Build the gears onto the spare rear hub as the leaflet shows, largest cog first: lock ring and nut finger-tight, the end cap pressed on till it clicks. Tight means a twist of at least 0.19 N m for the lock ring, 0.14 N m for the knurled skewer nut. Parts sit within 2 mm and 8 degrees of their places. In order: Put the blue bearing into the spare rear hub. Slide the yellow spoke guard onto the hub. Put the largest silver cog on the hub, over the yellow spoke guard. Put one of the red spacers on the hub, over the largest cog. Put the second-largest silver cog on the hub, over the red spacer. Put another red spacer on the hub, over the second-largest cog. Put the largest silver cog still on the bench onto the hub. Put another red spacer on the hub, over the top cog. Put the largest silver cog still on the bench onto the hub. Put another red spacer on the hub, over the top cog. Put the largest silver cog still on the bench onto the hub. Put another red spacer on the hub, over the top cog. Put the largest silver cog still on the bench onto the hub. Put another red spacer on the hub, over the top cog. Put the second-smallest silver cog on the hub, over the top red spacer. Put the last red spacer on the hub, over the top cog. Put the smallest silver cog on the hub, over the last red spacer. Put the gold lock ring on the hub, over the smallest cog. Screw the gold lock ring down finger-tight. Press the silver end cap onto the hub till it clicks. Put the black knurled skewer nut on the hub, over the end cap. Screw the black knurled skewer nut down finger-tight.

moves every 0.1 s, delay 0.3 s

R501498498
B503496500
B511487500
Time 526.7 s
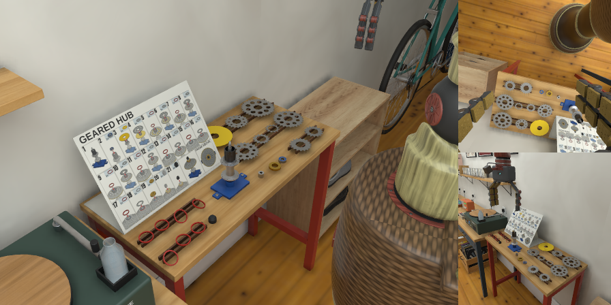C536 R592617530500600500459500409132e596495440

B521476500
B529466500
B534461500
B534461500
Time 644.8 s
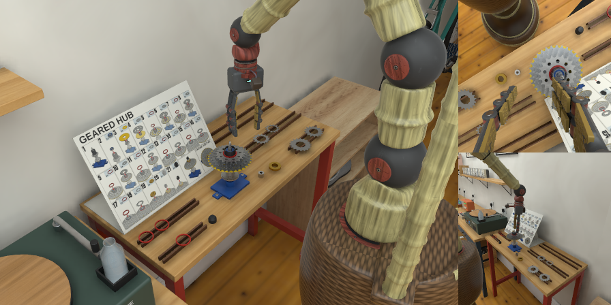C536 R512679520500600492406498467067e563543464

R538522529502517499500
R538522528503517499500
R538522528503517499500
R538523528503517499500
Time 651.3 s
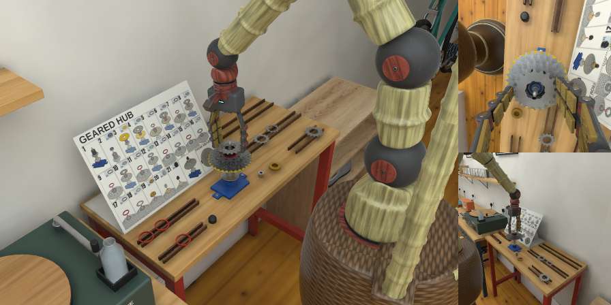C536 R499687509506600497414507551074e553546463

R500504501
R501502500
R502500498
R504499497
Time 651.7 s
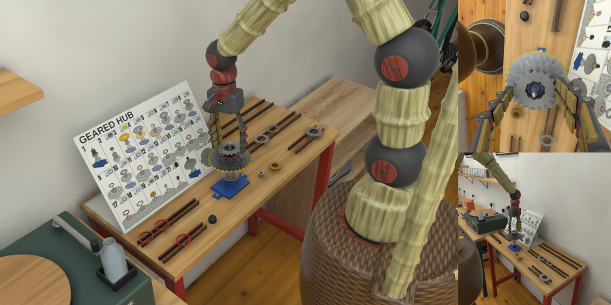C536 R499689509507600497414508551074e552547463

R504499498
R503499500500500500500
R503500500501500502500
R502500499502500504500
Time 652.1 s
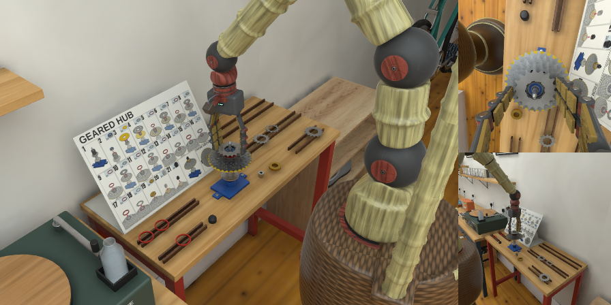C536 R499689509507600497414507551074e552547463

hold
hold
hold
R501503499501500501500
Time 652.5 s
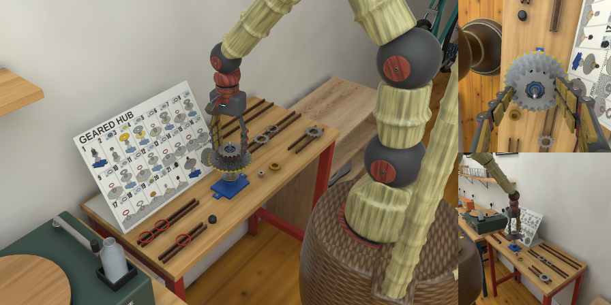C536 R499690509503600499414503551074e554547462

R501506499502500502500
R501506500
R501503500500500501514
R501501500500500500511
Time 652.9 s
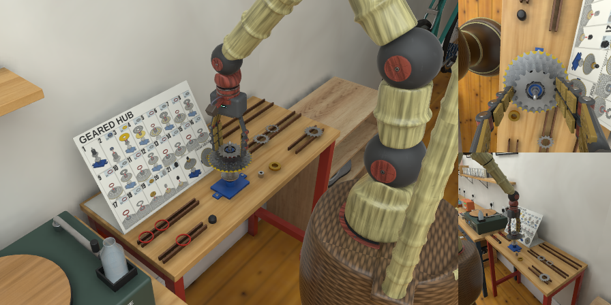C536 R499691509502600500414502551074e554547462

R501499500500500500500
hold
hold
hold
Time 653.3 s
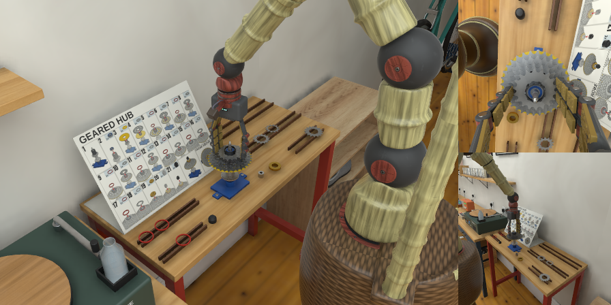C536 R499693509501600501414501551077e553547463

R501497499
R501490499
R501481499
R500470499
R498464497500500500465
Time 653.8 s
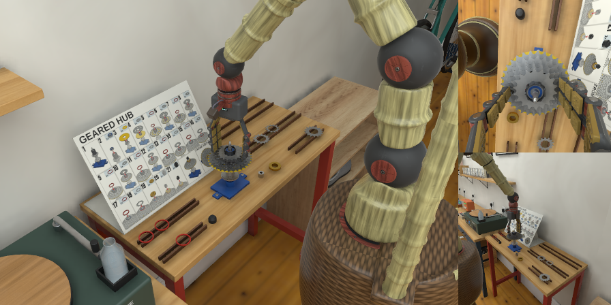C536 R499693509501600501414501551086e554547463

R491474491
R483490483
R473508475
R467518469
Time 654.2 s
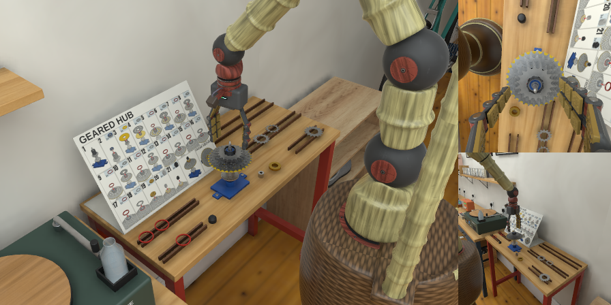C536 R499682509501600501414500551086e559543458

R466523466
R466522465
R466523465
R466523466499499502500
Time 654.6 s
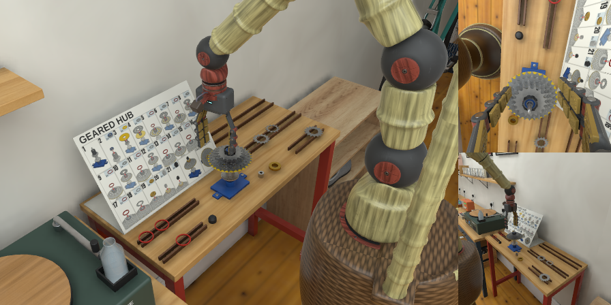C536 R488683499502600501414501551079e553545456

R466523466
R465523466
R465523466
R467524468
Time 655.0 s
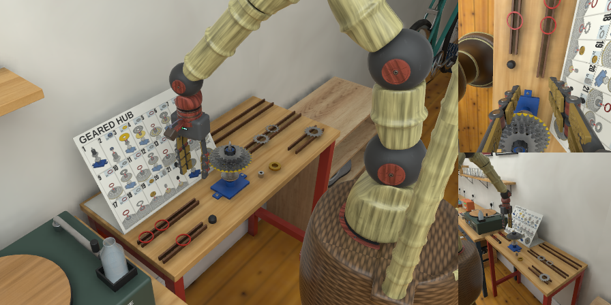C536 R473693484502600501414501550051e540551454

R474526474
R482528481
R491524490
R498516497
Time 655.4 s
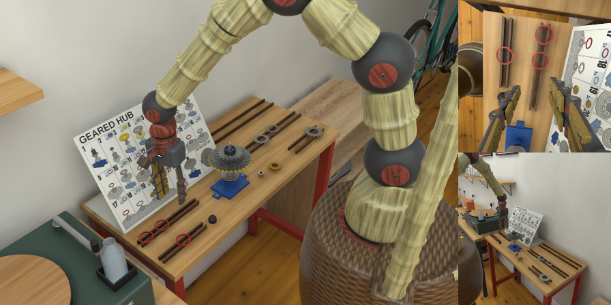C536 R457704470502600501413501550051e526559450

R501507501
hold
hold
hold
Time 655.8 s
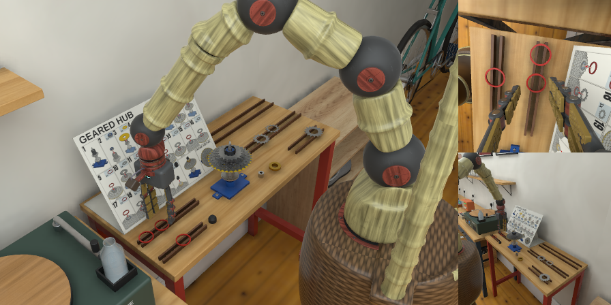C536 R452714464501600501413501550051e518565449

hold
hold
R502498501
hold
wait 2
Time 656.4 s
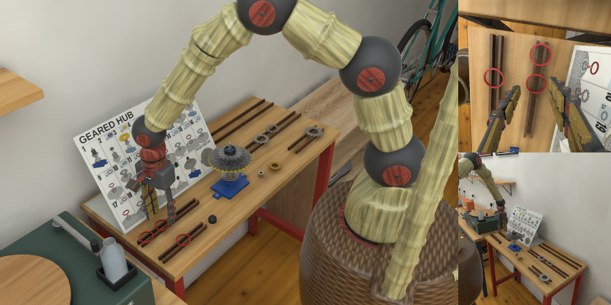C536 R452715464501600500413500550051e518566449

R500506500
R498513500
R499515500
R500511500
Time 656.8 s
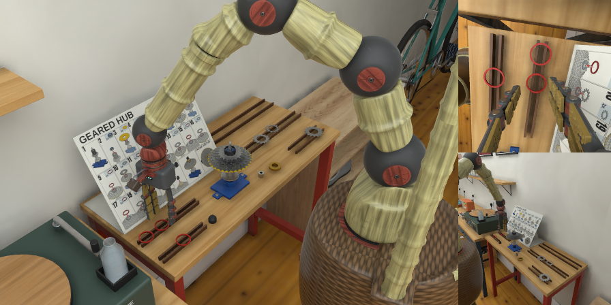C536 R452715464500600500413500550051e518566449

hold
hold
R501498501
hold
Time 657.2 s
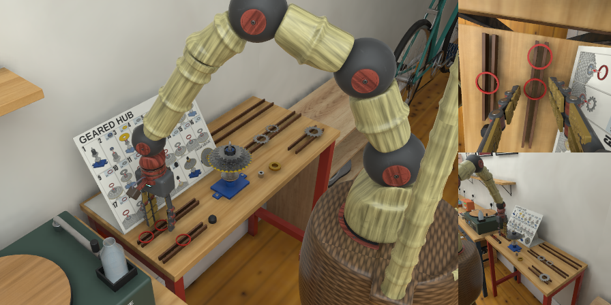C536 R451722464501600500413501550051e514570450

R501499500500500500478
R501498500
hold
hold
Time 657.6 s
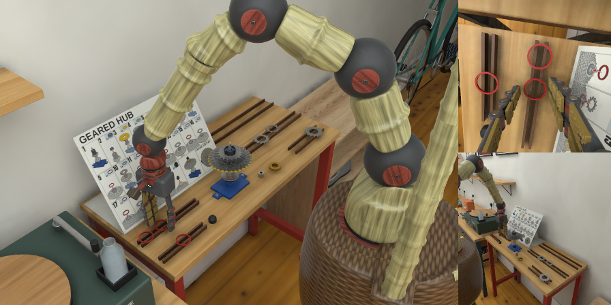C536 R451722464501600500413500550051e514570450

hold
hold
hold
hold
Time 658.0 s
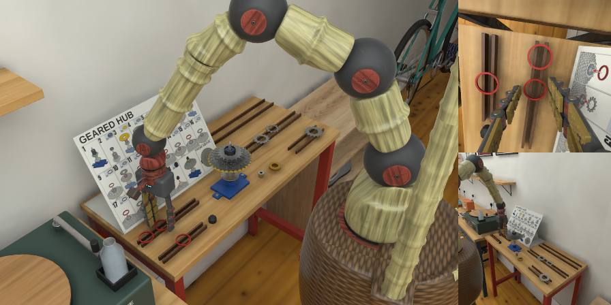C536 R451721464501600500413500550045e514570450

hold
hold
R501494501
R501486501
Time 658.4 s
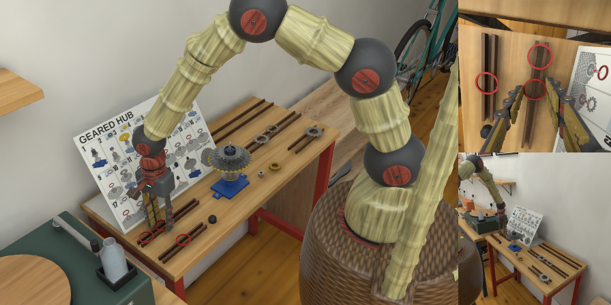C536 R451721464501600500413500550039e514570450

R505475504
R511466509
R519462517
R527465524499500499500
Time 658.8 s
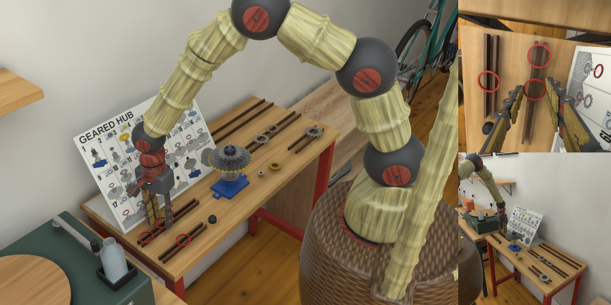C536 R451718465500600500413500550039e515568450

R532468529
R533470532499500498500
R534469532
R534469531500500498500
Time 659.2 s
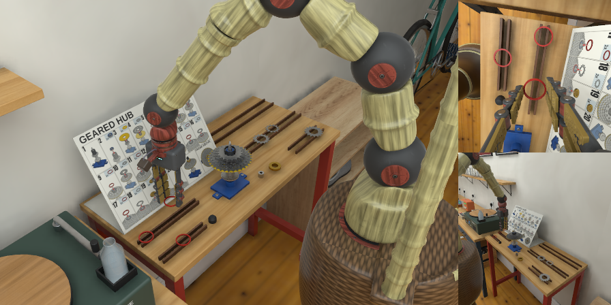C536 R460703472500600500414500550039e527559451

R534469531500500497500
R534470532
R534471532500500498500
R535472533500500498500
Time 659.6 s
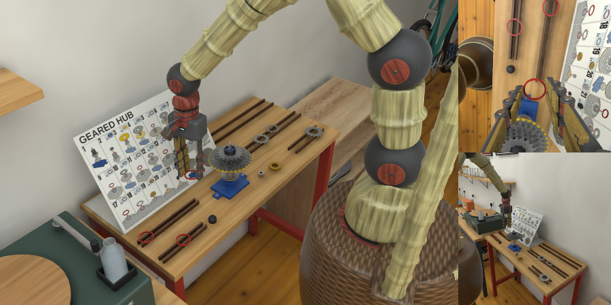C536 R474690486501600498414502550039e541550455

R534476532
R532481529500500498500
R526490524
R519500518500500498500
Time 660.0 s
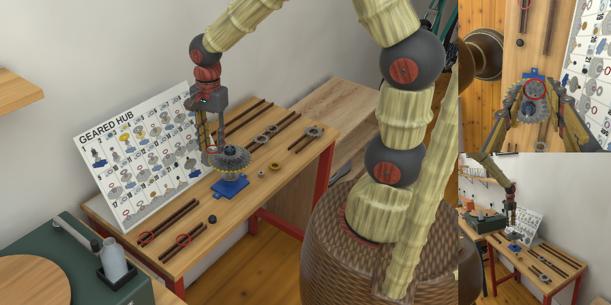C536 R488679499503600498414504550039e553545456

R512512511
R506522504
R502524501
R501519500
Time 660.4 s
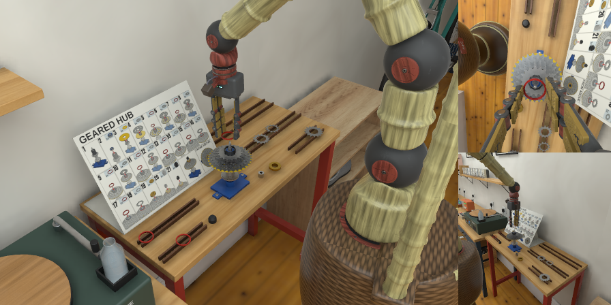C536 R498676509505600497414506550039e559543458

R501511499
hold
hold
hold
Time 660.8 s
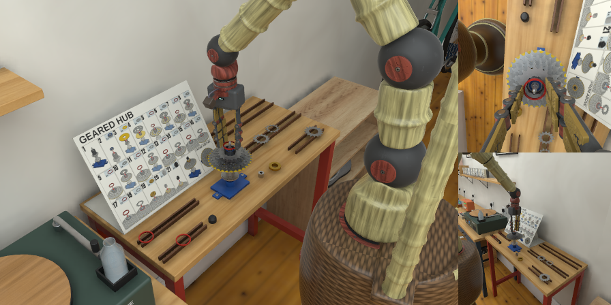C536 R499686510506600497414506550039e555546462

hold
R501499500
hold
R500501500
R500502501501500500500
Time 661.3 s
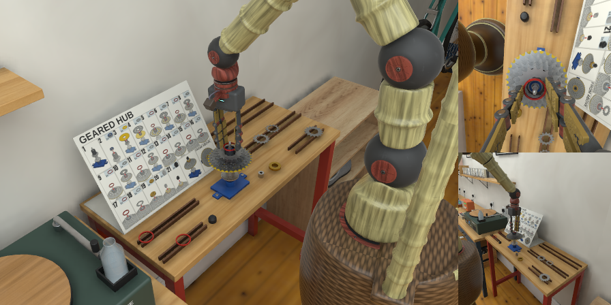C536 R499686509505600497414506550039e554546462

R500503501
R501502500
R502501498
R503500497
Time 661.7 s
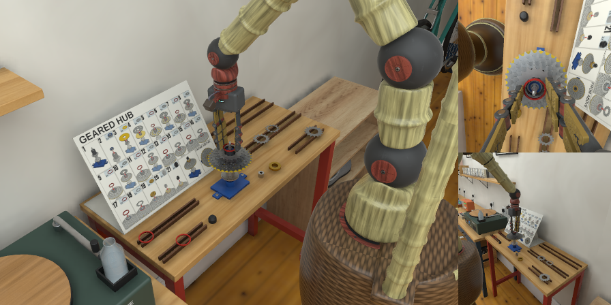C536 R499687510506600498414506550039e554547462

R503500498
R503500500
R503500501501500501500
R502501500502500503500
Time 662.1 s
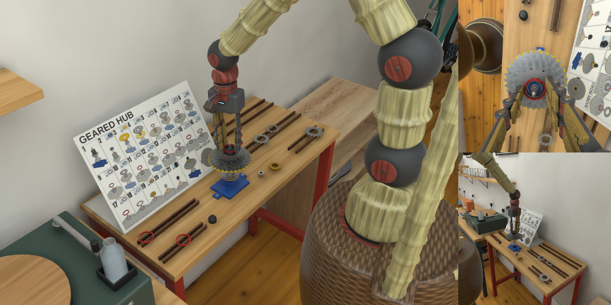C536 R499688510505600498414505550039e554547462

Re499496500
R502499500501500501500
hold
hold
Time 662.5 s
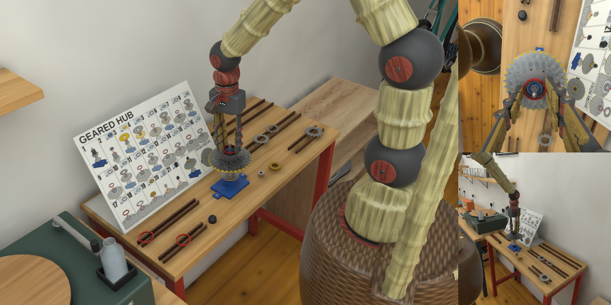C536 R499689509503600500414503550039e555547462

R502501500
R502503501501500501500
R502504501
R502503500500500500515
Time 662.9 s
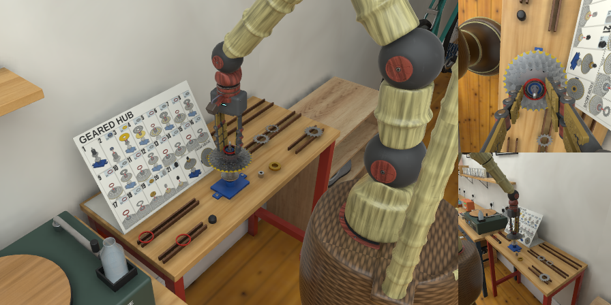C536 R499689509502600500414501551039e555546462

R502501500500500500511
hold
R501499501
hold
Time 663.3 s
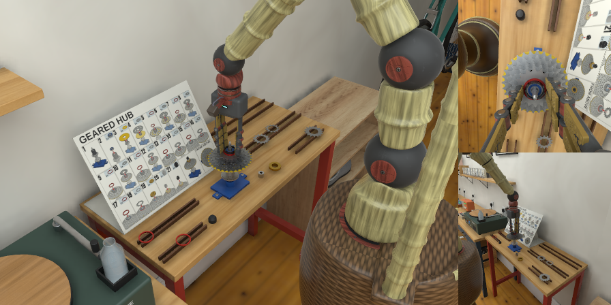C536 R499691509501600501414500550039e554546462

hold
R501497499
R501490499
R501481500
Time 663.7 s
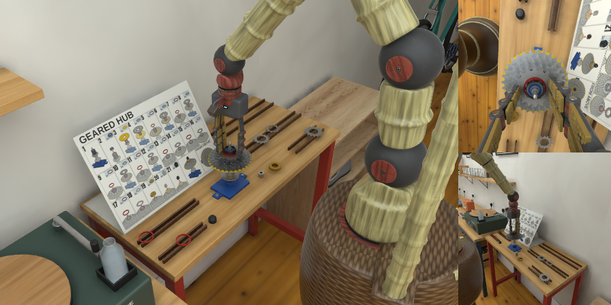C536 R499691510500600501414500551050e554547462

R503471502
R506467504500501500528
R515477512
R524493521500502500500
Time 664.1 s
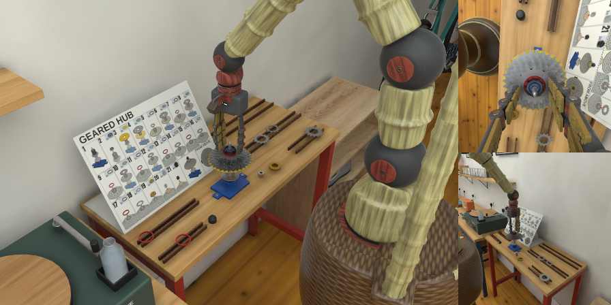C536 R499687510500600501414500551050e556545461

R532507529500503500500
R537513534500504500500
R539516535500504499500
R539516534500504499500
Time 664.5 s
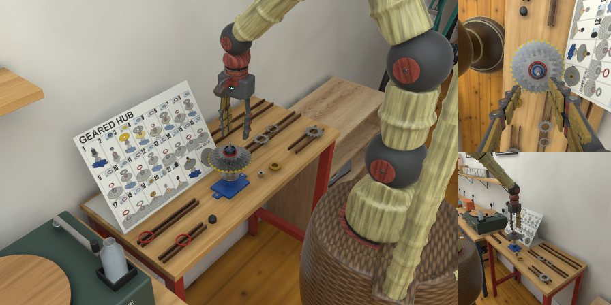C536 R505678515500600501415499552051e563542459

R539516534501504499500
R539515534501504500500
R539515533501504500500
R539515534501504499500
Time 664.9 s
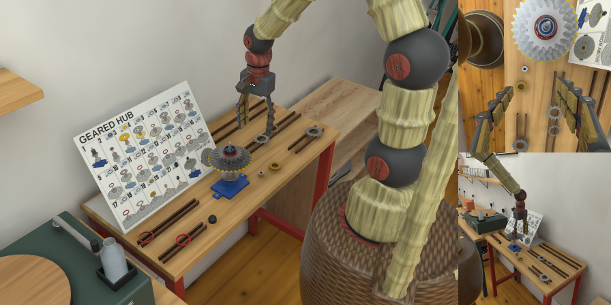C536 R521685530500600500418500557078e565545467

R539516534501503499500
R538516534501503499500
R538515533501504499500
R539515533501504499500
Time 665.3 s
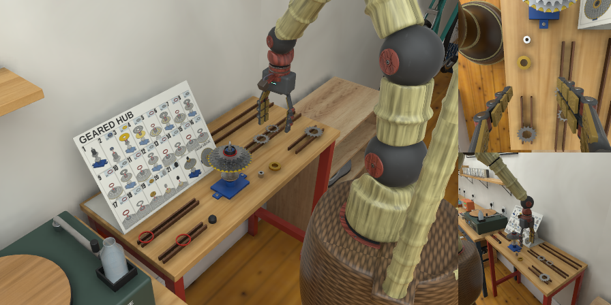C536 R537692545500600500421500562078e568549478

R539516533501504499500
R538516534501504499500
R538516534501504500500
R537516532501503500500
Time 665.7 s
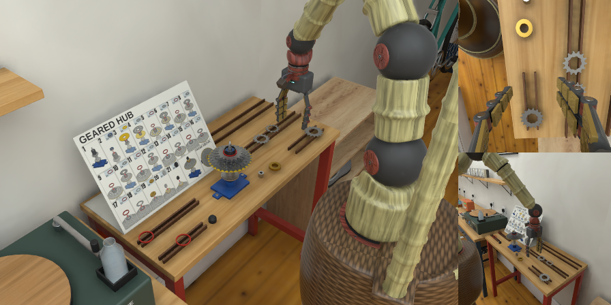C536 R554699560500600499425500566078e573555490

R531520526501503499500
R522524518
R511522509502501499500
R504515503
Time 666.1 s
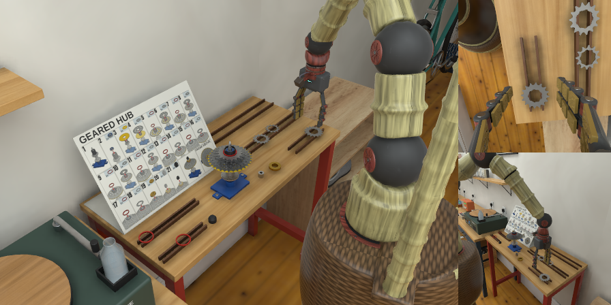C536 R570707575499600499429500570078e579563503

R501507499
hold
hold
hold
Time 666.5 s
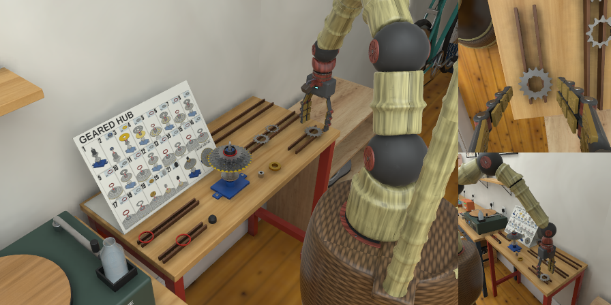C536 R576716580500600500430500572078e582569510

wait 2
R499498498
hold
R500498498
hold
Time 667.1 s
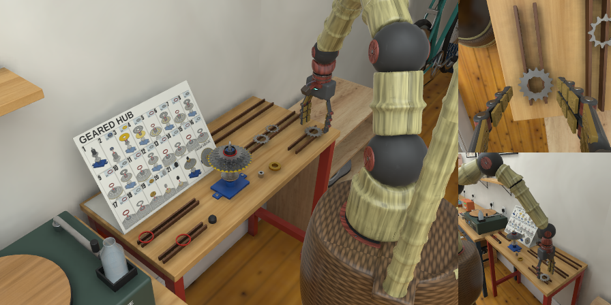C536 R576717580500600501430500572078e581570510

hold
R500504499
R500510499
R500512499
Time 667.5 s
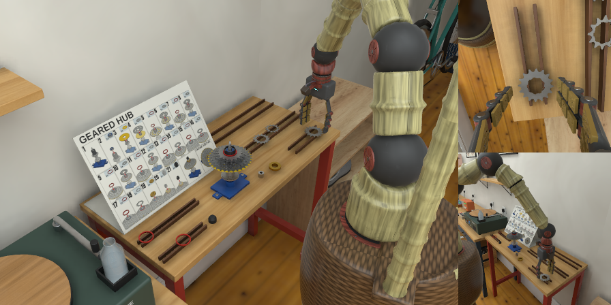C536 R576717580500600501430500572078e581570510

R500508500
R500504499
hold
hold
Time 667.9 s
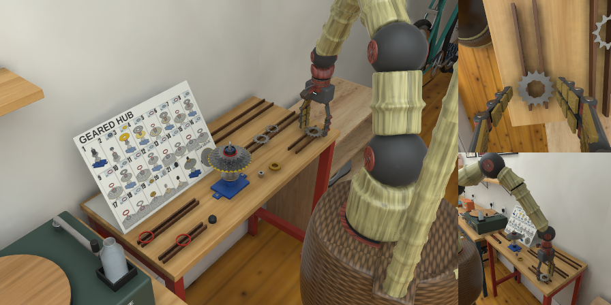C536 R576721580500600500430500572078e581572512

R501498498500500500477
hold
hold
hold
hold
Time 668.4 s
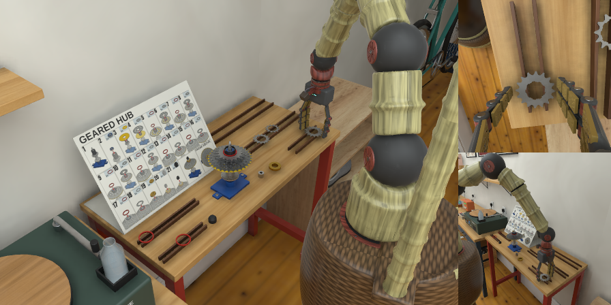C536 R575722580500600500430500571078e581573513

hold
hold
hold
hold
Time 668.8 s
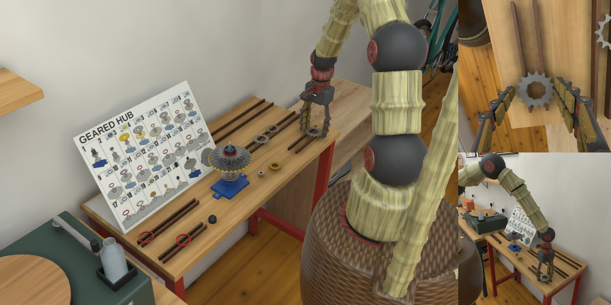C536 R576722580500600500430500572068e581573513

hold
R500497499
R500489499
R499480498
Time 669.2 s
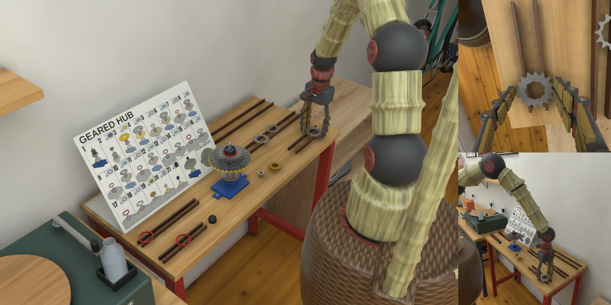C536 R576722580500600500430500572067e581573513

R492470491500499500500
R483465483500498500500
R472469473499497500500
R465476466498497499500
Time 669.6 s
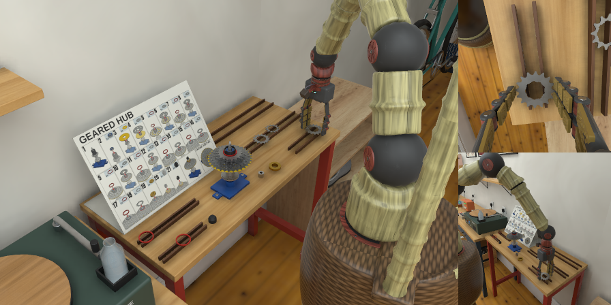C536 R575719580500600500430500571067e581570510

R462479464498496499500
R462479465499496500500
R463478464499496500500
R463478463498496500500
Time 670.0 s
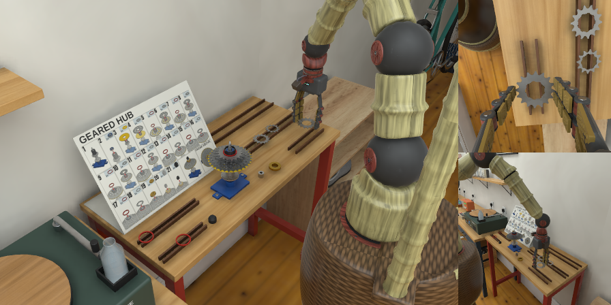C536 R564706569501600500427501569067e576561499

R462478464498497500500
R462479464499497500500
R462479464499496500500
R462479463498496500500
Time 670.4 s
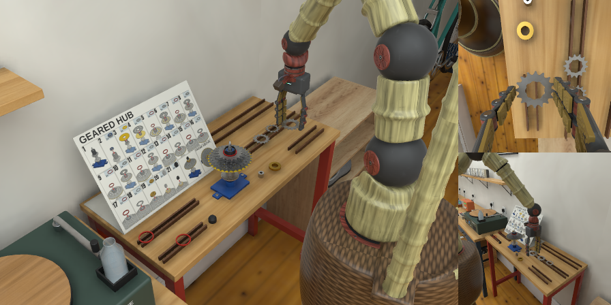C536 R548698554503600500423502564067e570553486

R462480463498496500500
R461481464499496500500
R461481463498497500500
R461481463498497500500
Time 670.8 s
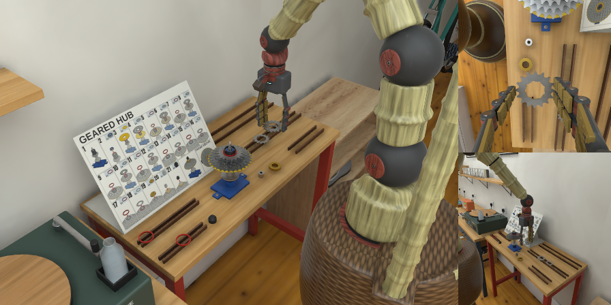C536 R531689539504600499420504560067e566548474

R462482463498496500500
R463483464498496500500
R468489469499497500500
R475498476499498500500
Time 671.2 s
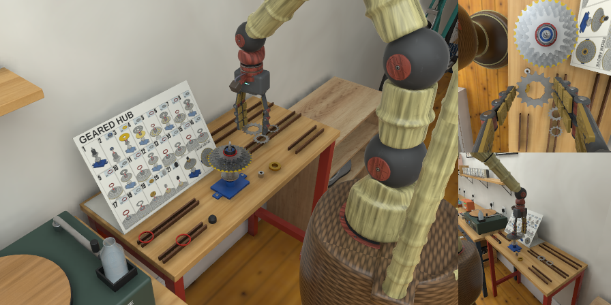C536 R514681524505600498417505555067e562544464

R485512486
R493522494
R498523499
R501517500
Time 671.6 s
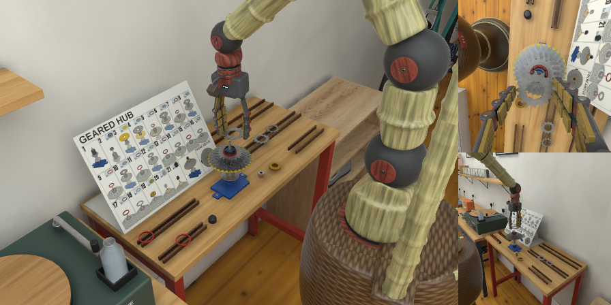C536 R501677510507600498414507551067e559544459

R502507500
hold
Re494499505
hold
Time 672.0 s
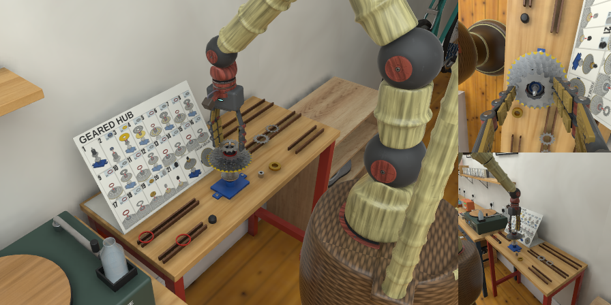C536 R499687509506600497414507551067e554547462

hold
R500502500
R500504500
R500503500
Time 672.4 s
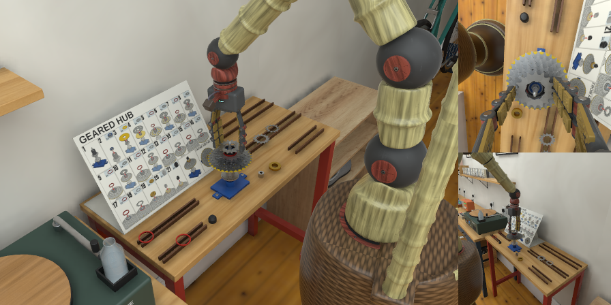C536 R499687509506600497414506551067e553546462

R500502500
R502500498
R503500497
R503500498
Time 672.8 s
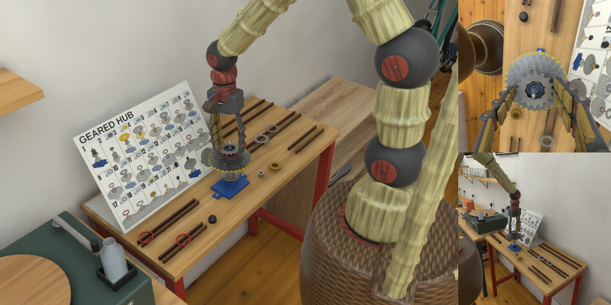C536 R498689509506600497414507551067e552547463

R503500500
R503501500501500501500
R502501499502500503500
R501500499502500503500
